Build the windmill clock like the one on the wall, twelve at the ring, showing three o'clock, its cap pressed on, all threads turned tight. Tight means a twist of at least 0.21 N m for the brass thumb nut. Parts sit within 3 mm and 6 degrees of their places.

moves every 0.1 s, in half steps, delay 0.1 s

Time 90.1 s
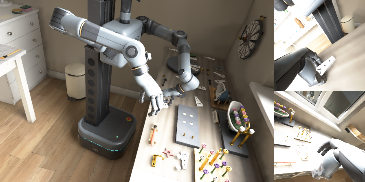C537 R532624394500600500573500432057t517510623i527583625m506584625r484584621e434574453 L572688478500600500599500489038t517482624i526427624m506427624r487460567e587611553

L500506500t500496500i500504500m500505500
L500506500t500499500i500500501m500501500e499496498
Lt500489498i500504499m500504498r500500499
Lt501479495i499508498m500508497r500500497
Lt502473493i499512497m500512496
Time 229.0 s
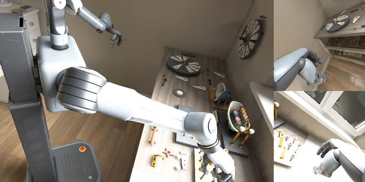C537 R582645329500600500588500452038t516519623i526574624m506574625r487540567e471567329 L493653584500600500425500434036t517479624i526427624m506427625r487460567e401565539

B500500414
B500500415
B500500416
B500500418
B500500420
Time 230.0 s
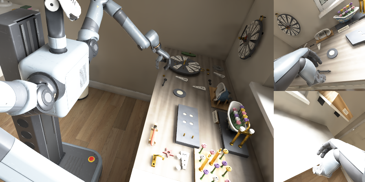C537 R501645258500600500547500412038t516519623i526574624m506574625r487540567e412567318 L566653521500600500401500486036t517479624i526427624m506427625r487460567e461565534

B500500441
B500500446
L500500502 B500500451
B500500456
R501498502 L500500502 B500500461
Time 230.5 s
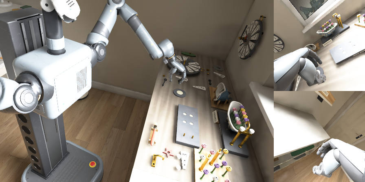C537 R462645245500600500527500404038t516519623i526574624m506574625r487540567e388567323 L582653488500600500400500508036t517479624i526427624m506427625r487460567e483565523

B500500467
R502500500 B500500473
L500500502 B500500479
R502500500 B500500485
L500500502 B500500491
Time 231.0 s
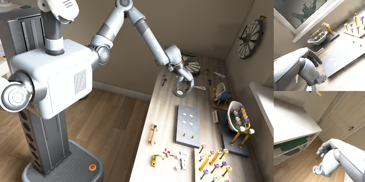C537 R440645242500600500515500401038t516519623i526574624m506574625r487540567e375567328 L588653469500600500402500520036t517479624i526427624m506427625r487460567e494565515

hold
hold
R502500500
hold
hold
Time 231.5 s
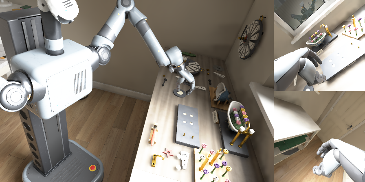C537 R438645242500600500513500401038t516519623i526574624m506574625r487540567e374567328 L589653466500600500402500522036t517479624i526427624m506427625r487460567e495565514

hold
L498500489500494500500t500506500i501494500m500495500
L498502475500486500500t500512500i501489500m500489500
L496504448500474502500t500516500i501484500m500485500
L495504425500464500500t500518500i502483500m500483500
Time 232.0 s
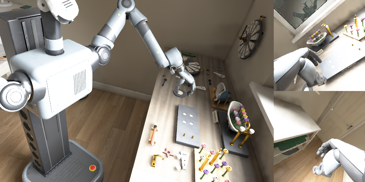C537 R438645242500600500513500401038t516519623i526574624m506574625r487540567e374567328 L588653462500600500401500514051t517487624i527419625m506419625r487460567e496566514

L494504429500466500500t500516500i502483500m500483499
L496504448500472500500t501516499i502484499m500482500
L498502458500472500500t500512498e569670529
L497506450500468500500
L495510427500464502500
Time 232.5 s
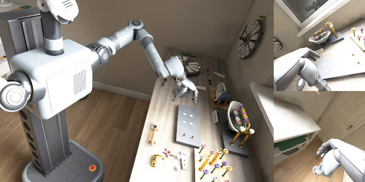C537 R438645242500600500513500401038t516519623i526574624m506574625r487540567e374567328 L587654446500600499401500484096t517511622i529394624m506394625r487460567e513596521

L491516409501458502500
R497504497 L488516394502454500500
L489518391502452500500e574546369
L488522394502452500500e563494371
R500498500 L489522397500450500500e552452377
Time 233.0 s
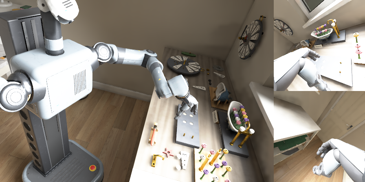C537 R437645242500600500513500401038t516519623i526574624m506574625r487540567e374567329 L585658420500600500417500445096t517513622i529394624m506393625r487460567e535625496

R502498500 L489524397500448500500e540432376
L491526397500448500500e524438370
R500502500 L491528397500448500500e507458364
Re500496498 L490530401498450500500e493470363
L491532407498454500500e480478368
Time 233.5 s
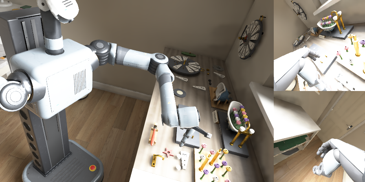C537 R438645242500600500513500401038t516519623i526574624m506574625r487540567e374566328 L582667389500600501457501410096t517513622i529394624m506393625r487460567e543611452

Re500506502 L495526427498464500500e473486389
L497514452498476500500e478494427
L499506477498488500500e488500462
Le495498486
hold
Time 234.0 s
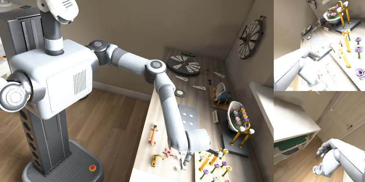C537 R438645242500600500513500401038t516519623i526574624m506574625r487540567e374567328 L581670378500600500476500403096t517513622i529394624m506393625r487460567e538609434

L500500500500500500500
L500500500
hold
hold
L505508503
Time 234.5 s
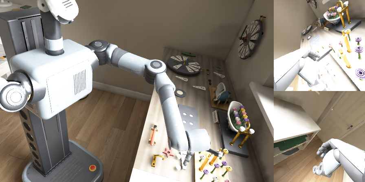C537 R438645242500600500513500401038t516519623i526574624m506574625r487540567e374567328 L581670378500600500476500403096t517513622i529394624m506393625r487460567e538609434

Re500500500 L511520505e497500493
L519536508502498500500e495500486
L524546510502498499500
L522550509502498499500
L517546508
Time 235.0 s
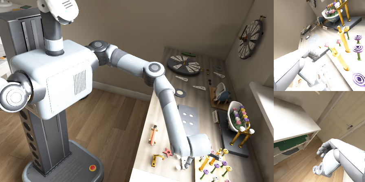C537 R438645242500600500513500401038t516519623i526574624m506574625r487540567e374568329 L586679380500600502477502403096t517513622i529394624m506393625r487460567e537611431

L507540504
L500530500
L500524500
L500518500
L500512500
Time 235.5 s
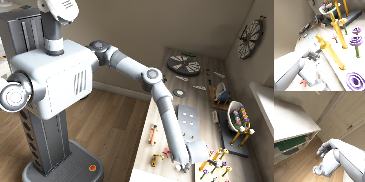C537 R438645242500600500513500401038t516519623i526574624m506574625r487540567e374568329 L587688380500600502478502403096t517513622i529394624m506393625r487460567e535617429

L500508500
hold
L500506502500500500500
hold
hold
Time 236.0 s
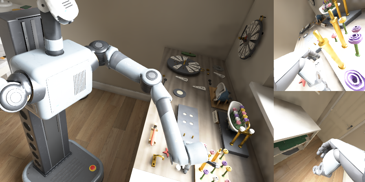C537 R438645242500600500513500401038t516519623i526574624m506574625r487540567e374568329 L587689380501600503478503403096t517513622i529394624m506393625r487460567e534618428

L500500502m500500499
L500496502
L498496501
L494498501m500500501
L494498501m500500501
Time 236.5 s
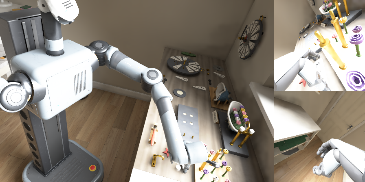C537 R438645242500600500513500401038t516519623i526574624m506574625r487540567e374568329 L587689381501600502478503403096t517513622i529394624m506393624r487460567e535618429

hold
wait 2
Lt500495502i500505501m500505500
hold
Li500504501m500504500
Lt500495501i499505500m500505500
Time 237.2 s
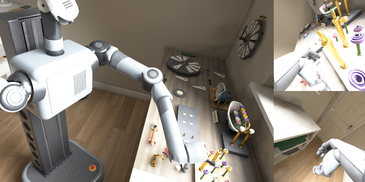C537 R438645242500600500513500401038t516519623i526574624m506574625r487540567e374568329 L586688381501600502478502403095t517510623i529399625m506397625r487460567e535617430

Lt500498501
Li500499500m500505500
Lt500492502i500502501m500501500
Lt501480503i499508501m500505500r500500497
Lt501471503i499514502m500511500
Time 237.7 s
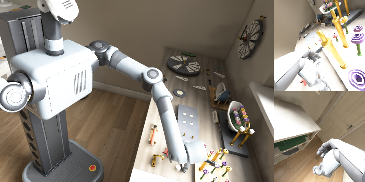C537 R438645242500600500513500401038t516519623i526574624m506574625r487540567e374568329 L586688381501600502478502403091t517508623i528400625m506400625r487460567e535617430

Lt501470502i499515502m500514500r500500497
Li499516502m500515500r500500497
Li499516502r500500497
L500502500r500500497
L500506500r500500497
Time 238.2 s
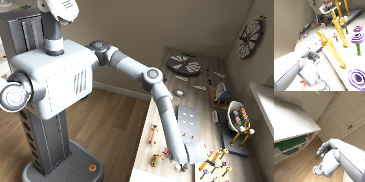C537 R438645242500600500513500401038t516519623i526574624m506574625r487540567e374568329 L586688380501600502478502403089t516506624i528400624m506400624r487460562e535617430

L500508502
L500510502r500499497
hold
hold
Lt503471502r500499499
L500508500
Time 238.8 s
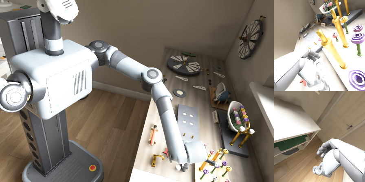C537 R437645242500600500513500401038t516519623i526574624m506574625r487540567e374568329 L586689381501600502478502402089t516506624i528401625m506401624r487458557e535617430

L500506500
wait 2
L500500500
L502494500
L504492499
L504488499
L502486499
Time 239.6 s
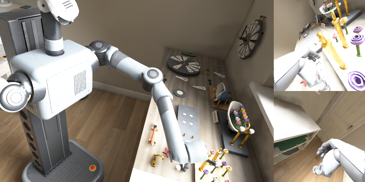C537 R438645242500600500513500401038t516519623i526574624m506574625r487540567e374568329 L587688381500600502478502402089t517506624i528401625m506401624r487458557e535617429

L502484500
L500486500
L500486500
L495472503e506474508
L488452505e512462519
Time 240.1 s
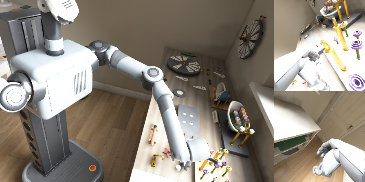C537 R438645242500600500513500401038t516519623i526574624m506574625r487540567e374568329 L587684380501600502478502403089t517506624i528401625m506401624r487458557e536615430

L476432507e512440527
Re498500500 L465422508498500501500e510414529
L458416511e500400527
L456418514e489402520
L458420511500500502500e480404516
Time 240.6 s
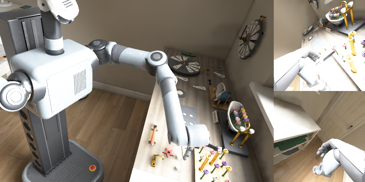C537 R438645242500600500513500401038t516519623i526574624m506574625r487540567e374568328 L579664383501600501478501403089t517506624i528401625m506401624r487458557e537591438

L462430512498500501500e478418515
L473448508e481442510
L486470505e489470504
L496488501e494488501
hold
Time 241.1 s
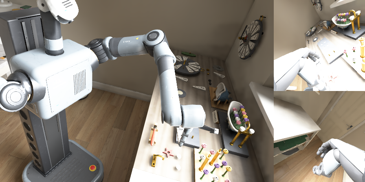C537 R438645242500600500513500401038t516519623i526574624m506574625r487540567e374567328 L571650385500600500478500402089t517506624i528401625m506401624r487458557e533578440

L500500500
hold
hold
B500500503
B500500509
B500500516
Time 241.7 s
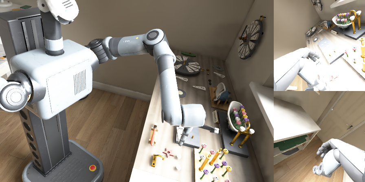C537 R438645242500600500513500401038t516519623i526574624m506574625r487540567e374568328 L571650385500600500478500402089t517506624i528401625m506401624r487458557e533577441

B500500524
R503498503 L501500502 B500500530
L501500502 B500500536
R502500500 B500500541
R502500500 L500500502 B500500546
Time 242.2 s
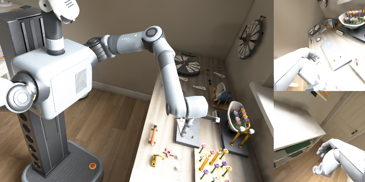C537 R456645244500600500523500403038t516519623i526574624m506574625r487540567e384568324 L575650399500600500487500401089t517506624i528401625m506401624r487458557e531578451

B500500551
B500500557
L501500502 B500500562
B500500567
L500500502 B500500570
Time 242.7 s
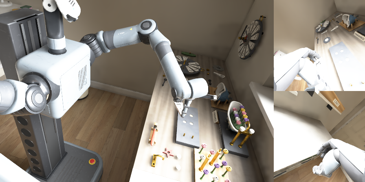C537 R492645254500600500542500409038t516519623i526574624m506574625r487540567e406568318 L578650431500600500507500400089t517506624i528401625m506401624r487458557e525577472

R501500502 B500500574
B500500577
B500500580
R500498500 L500500502 B500500581
B500500583
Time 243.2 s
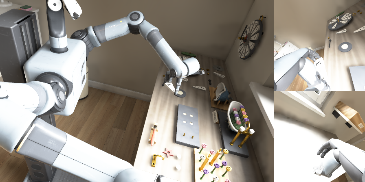C537 R543645285500600500568500426038t516519623i526574624m506574625r487540567e444568319 L570650478500600500538500407089t517506624i528401625m506401624r487458557e504577504

B500500584
B500500585
B500500585
B500500586
B500500584
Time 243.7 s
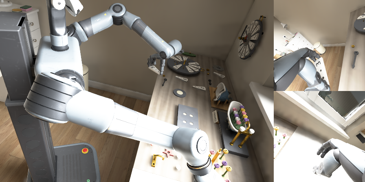C537 R583645330500600500587500451038t516519623i526574624m506574625r487540567e478568331 L547650522500600500565500424089t517506624i528401625m506401624r487458557e476577526

B500500582
B500500580
B500500578
B500500575
B500500572
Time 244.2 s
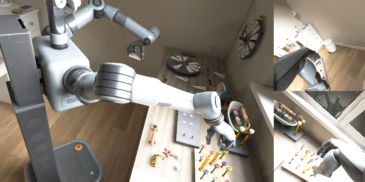C537 R604645377500600500597500477038t516519623i526574624m506574625r487540567e500568347 L517650553500600500583500445089t517506624i528401625m506401624r487458557e451577536

B500500568
B500500563
B500500558
R499500498 L500498498 B500500553
Lt502472502i499516502r500499500 B500500548
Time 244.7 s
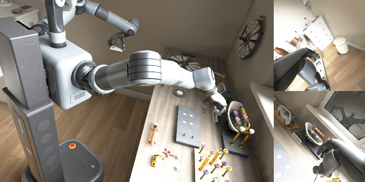C537 R611645428500600500600500504038t516519623i526574624m506574625r487540567e521568373 L480650573500600500595500469089t517506624i528401625m506401624r487458557e419577540

B500500543
B500500537
R500500498 L502500500 B500500531
B500500524
B500500518
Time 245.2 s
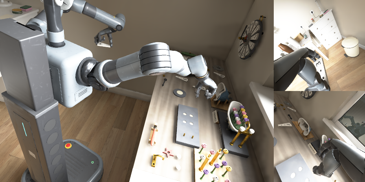C537 R609645455500600500598500519038t516519623i526574624m506574625r487540567e527568387 L459650580500600500599500483089t517506624i528401625m506401624r486457557e405578539

R501498496 L502500499 B500500512
hold
B503500501
B510500499
B519500499
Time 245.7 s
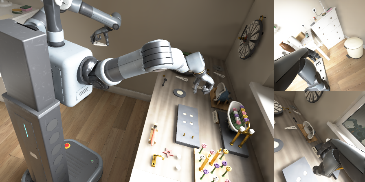C537 R609645460500600500598500522038t516519623i526574624m506574625r487540567e528568389 L455650581500600500599500486089t517506624i528401625m506401624r486457557e403578538

B527500499
B534500500
B542500500
L500500500 B549500500
R501502502 B554500500
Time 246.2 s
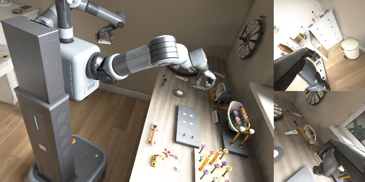C537 R616645474500600500598500522038t516519623i526574624m506574625r487540567e535568403 L462650595500600500599500486089t517506624i528401625m506401624r486457557e410578553

B559500500
B563500500
B566500500
B569500501
B570500501
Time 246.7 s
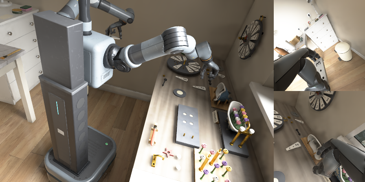C537 R631645503500600500598500522038t516519623i526574624m506574625r487540567e551568433 L477650624500600500599500486089t517506624i528401625m506401624r486457557e426578582

B570500500
B569500500
B568500500
B565500500
B561500500
